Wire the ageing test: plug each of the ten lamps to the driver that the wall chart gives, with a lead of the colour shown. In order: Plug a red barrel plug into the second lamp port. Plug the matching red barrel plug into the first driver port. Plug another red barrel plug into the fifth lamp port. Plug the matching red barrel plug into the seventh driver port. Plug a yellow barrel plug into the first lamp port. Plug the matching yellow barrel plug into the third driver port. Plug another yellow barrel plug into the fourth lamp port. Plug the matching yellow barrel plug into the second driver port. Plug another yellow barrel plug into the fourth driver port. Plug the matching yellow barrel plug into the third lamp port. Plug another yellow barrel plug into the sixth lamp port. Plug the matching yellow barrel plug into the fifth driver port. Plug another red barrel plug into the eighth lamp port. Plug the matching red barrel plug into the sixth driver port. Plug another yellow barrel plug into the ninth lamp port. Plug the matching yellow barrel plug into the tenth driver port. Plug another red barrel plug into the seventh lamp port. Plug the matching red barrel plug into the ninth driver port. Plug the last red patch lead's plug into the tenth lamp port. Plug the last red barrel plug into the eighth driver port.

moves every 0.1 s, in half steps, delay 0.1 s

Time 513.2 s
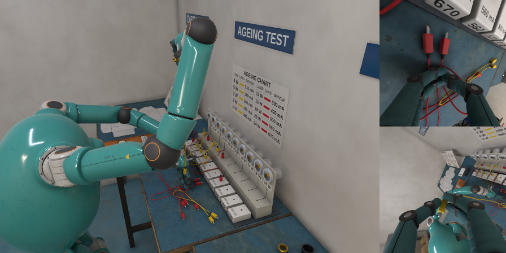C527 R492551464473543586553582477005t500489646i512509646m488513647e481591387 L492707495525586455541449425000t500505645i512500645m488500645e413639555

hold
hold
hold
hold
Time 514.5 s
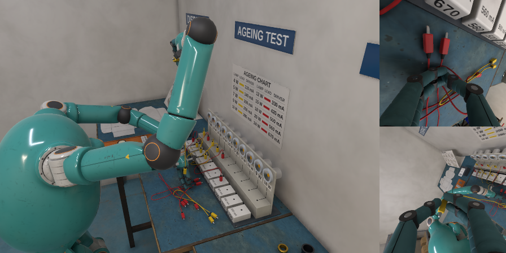C527 R492551464473543586553582477005t500489646i512509646m488513647e481591387 L492707495525586455541449425000t500505645i512500645m488500645e413639555

hold
hold
hold
hold
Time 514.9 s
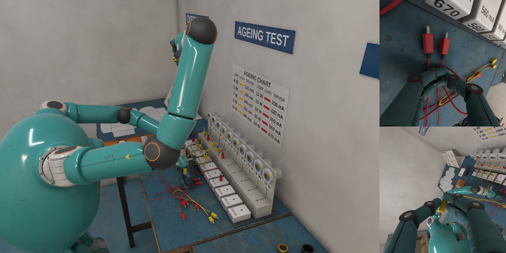C527 R492551464473543586553582477005t500489646i512509646m488513647e481591387 L492707495525586455541449425000t500505645i512500645m488500645e413639555

hold
hold
hold
hold
hold
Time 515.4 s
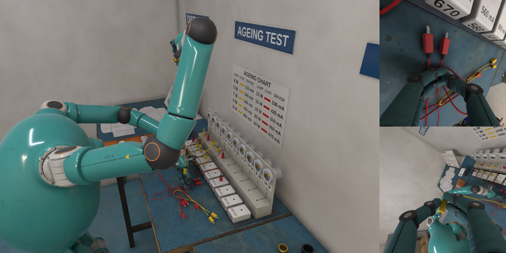C527 R492551464473543586553582477005t500489646i512509646m488513647e481591387 L492707495525586455541449425000t500505645i512500645m488500645e413639555

hold
hold
hold
hold
hold
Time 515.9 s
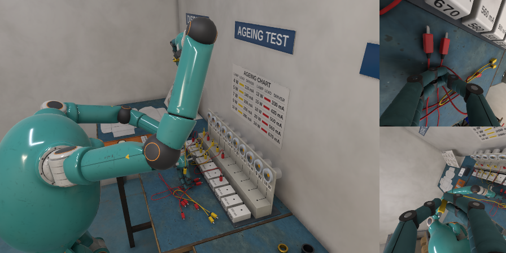C527 R492551464473543586553582477005t500489646i512509646m488513647e481591387 L492707495525586455541449425000t500505645i512500645m488500645e413639555

hold
hold
hold
L500504498
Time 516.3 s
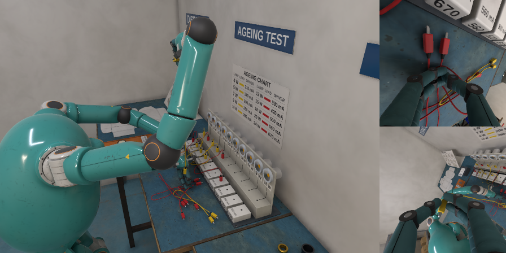C527 R492551464473543586553582477005t500489646i512509646m488513647e481591387 L492707495525586455541449425000t500505645i512500645m488500645e413639555

L500498498
L500484498
L500466500
L500444500
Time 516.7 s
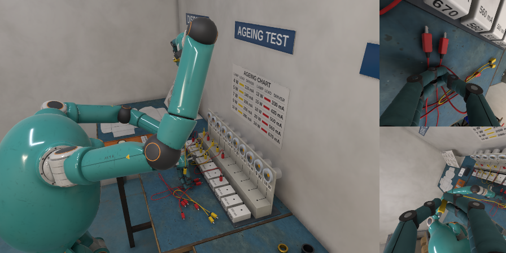C527 R493551464473543586553582477005t500489646i512509646m488513647e481591387 L492705495525586455541449424000t500505645i512500645m488500646e413638556

L500428500i500507497
R500500500 L498416502
L493410507t500494497i500503498m500503498
L481412518t500498499i500499500m500499500
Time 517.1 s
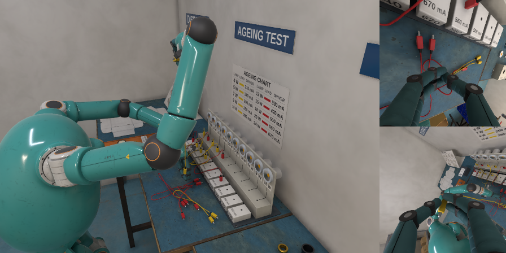C527 R492551463473543586553582477005t500489646i512509646m488513647e481590387 L492690496525586455541449424000t500505644i512499646m488499646e413630559

L467422531t500501500i500498500m500498500
L450438547t500500499
L436452560e441466565
L423468574m500501500e425472572
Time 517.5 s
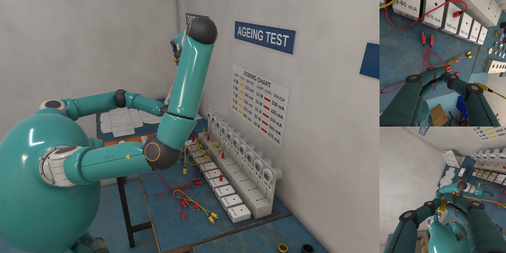C527 R492551463473543586553582477005t500489646i512509646m488513647e481590387 L487675500525586455541449424000t500505645i512497646m488497646e407620568

L414476582t500499500
L409482587i500501500
L408482590
L405482588
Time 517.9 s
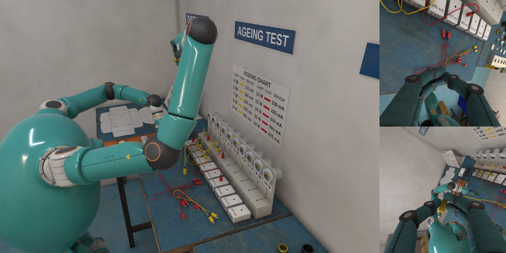C527 R492551464473543586553582477005t500489646i512509646m488513647e481591388 L469668516526586455541449424000t500506644i512497646m488497646e388615583

L405482588
L408482590498500502500
L410482589e383472519
L407482588e385466509
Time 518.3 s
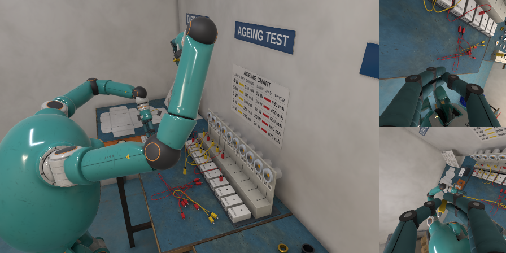C527 R492551463473542586553582477005t500489646i512509646m488513647e481591388 L446663538526586455541449425000t500506645i512497646m488497646e363612592

L407482588
L407484588
L408480590
L408482590
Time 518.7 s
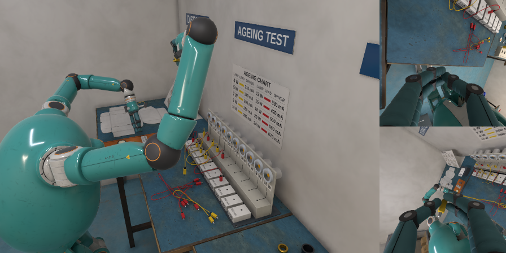C527 R492551464473543586553582477005t500489646i512509646m488513647e481591388 L426659557525586455541449425000t500506645i512497646m488497646e338605592

L409482587
L414482582
L423484574
L437488562
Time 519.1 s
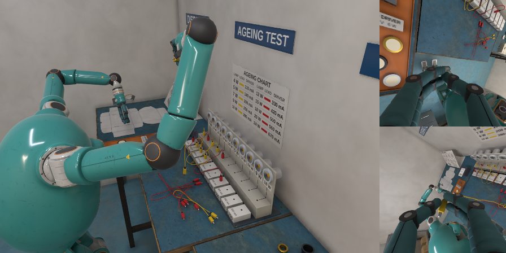C527 R492551463473543586553582477005t500489646i512509646m488513647e481591388 L407655575525586455541449425000t500506645i512497646m488497646e319597586

L451492549
L466494533
L479496518
L491498508
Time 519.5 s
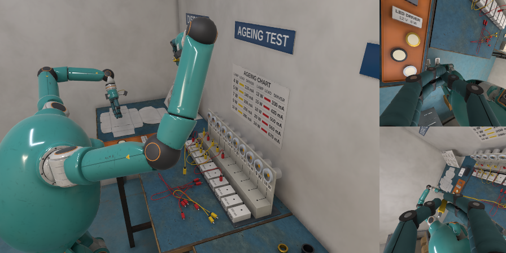C527 R492551464473543586553582477005t500489646i512509646m488513647e481591388 L395652586525586455541449425000t500506645i512497646m488497646e313593582

hold
hold
hold
hold
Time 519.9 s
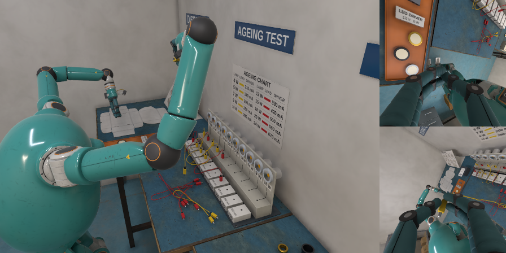C527 R492551463473543586553582477005t500489646i512509646m488513647e481591388 L394652587525586455541449425000t500506645i512497646m488497646e313592582

hold
hold
hold
Lt500498500
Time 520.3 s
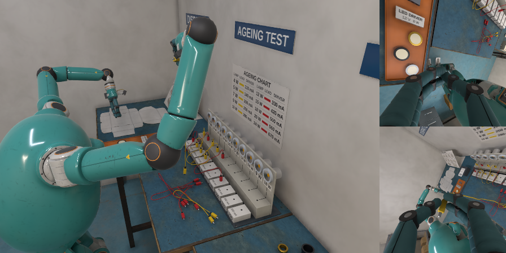C527 R492551464473543586553582477005t500489646i512509646m488513647e481591388 L394652587525586455541449424000t500506645i512497646m488497646e313592582

hold
hold
hold
Lt500500499i500501500
Li500501500
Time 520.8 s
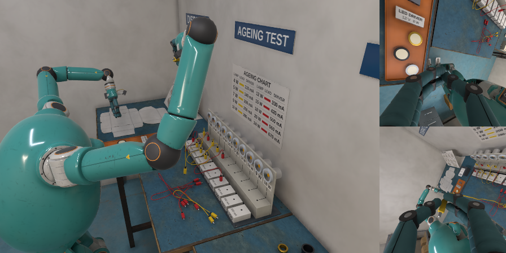C527 R492551464473543586553582477005t500489646i512509646m488513647e481591388 L394652587525586455541449424000t500505645i512497646m488497646e313592582

Li500501500
Lt500498499
hold
R495504507500498502500 Li500501499
R487510519498494502500
R473522540497490505500
R461530559497486505500e510514520
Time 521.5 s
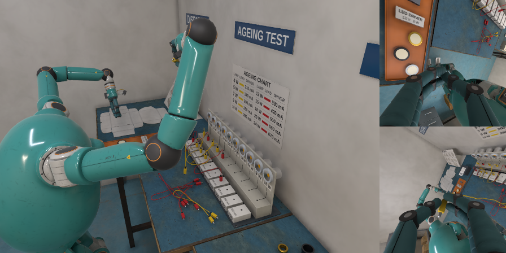C527 R491552465471543586553582477005t500489646i512509646m488513647e481591388 L394652587525586455541449424000t500506644i512498646m488497646e313592582

R452536569495482507500 Li500501500
R451536571495480507500
R451542573496480509500
R449538573495482507500
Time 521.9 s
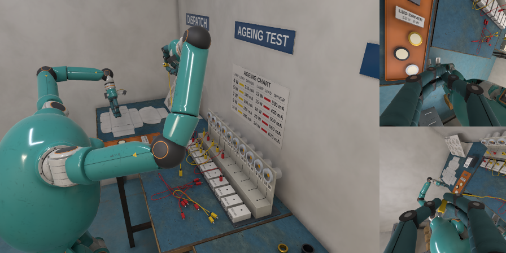C527 R482558477460544581552583480005t500489646i512509646m488513647e484595395 L394652587525586455541449424000t500506644i512497646m488497646e313592582

R449538573493482507500
R449536573495482507500
R449538573496482509500
R451540573496482509500
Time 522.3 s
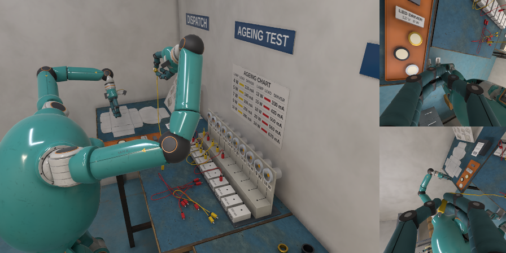C527 R471566493447544572549586484005t500489646i512509646m488513647e487599407 L394652587525586455541449424000t500506644i512498646m488497646e313592582

R451538573495480507500
R451538573495482507500
R456540568495484507500
R465546558497488505500
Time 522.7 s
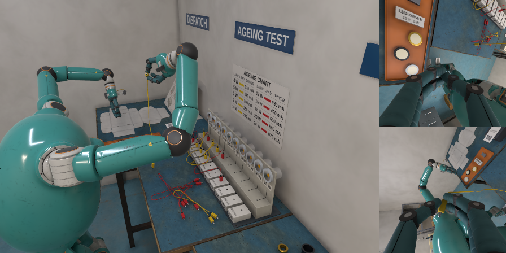C527 R458576510433543561546588488005t500489646i512509646m488513647e487603422 L394652587525586455541449424000t500506644i512498646m488497646e313592582

R480552543498492502500
R494556530498496502500e502530512 L500500500
R500544518
R502532512
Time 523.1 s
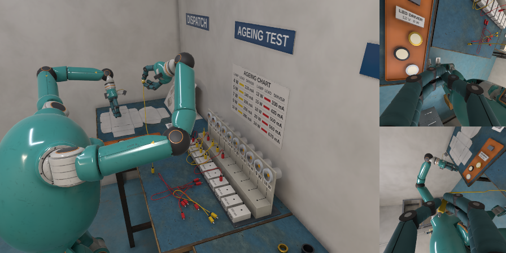C527 R453585519428543555545589489005t500489646i512509646m488513647e486609430 L394652587525586455541449424000t500506644i512498646m488497646e313592582

R503534516502500498500
R505558526501500494500
R507580533497496486500
R510592539496494478500
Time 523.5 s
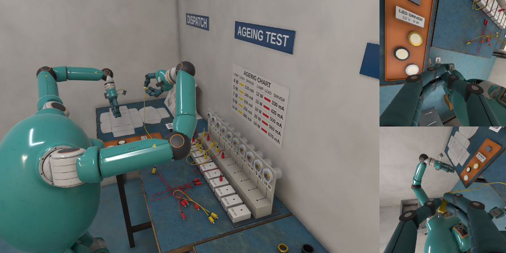C527 R453597524429544555546588489005t500489646i512509646m488513647e487614431 L394652587525586455541449424000t500506644i512498646m488497646e313592582

R512600538494492471500
R513604536495488464500
R516604531495486462500
R520606529492486461500
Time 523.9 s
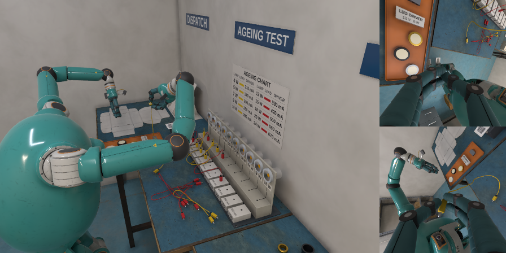C527 R456618532436559548564577491005t500489646i512509646m488513647e485618437 L394652587525586455541449424000t500506644i512498646m488497646e313592582

R522606520490484461500e489500527
R525606513489482464500e491502524
R529606504489482464500e492508520
R530608498489482464500
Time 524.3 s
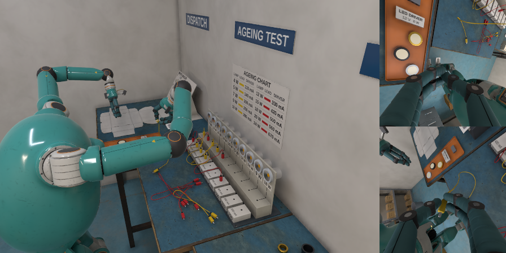C527 R460639535448576538581558495005t500489646i512509646m488513647e482619444 L394652587525586455541449424000t500506644i512498646m488497646e313592582

R535602489489480464500
R535604481487480466500
R538600474486480468500
R538598468484478469500
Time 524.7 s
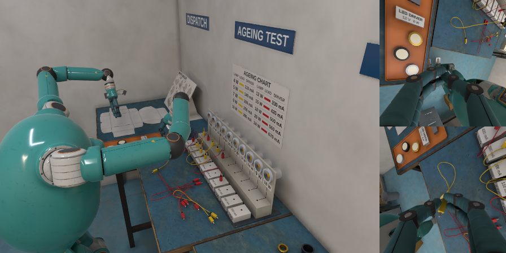C527 R468665533467592522595532506005t500489646i512509646m488513647e481623446 L394652587525586455541449424000t500506644i512498646m488497646e313592582

R539596462484478469500e499514496
R538596456482478469500
R535590458482480471500
R529586462483482477500
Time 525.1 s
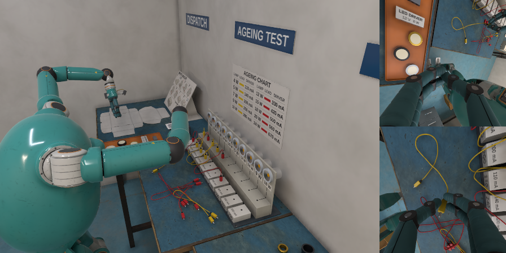C527 R478686524487599507597511519005t500489646i512509646m488513647e481627446 L394652587525586455541449424000t500506644i512498646m488497646e313592582

R521572471488486482500
R514556479492490489500
R508536488
R503522495500500498500
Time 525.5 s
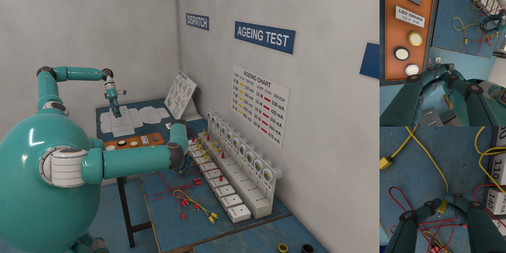C527 R483702517500600496595501530005t500489646i512509646m488513647e480632445 L394652587525586455541449424000t500506644i512498646m488497646e313592582

R500510500
hold
hold
hold
hold
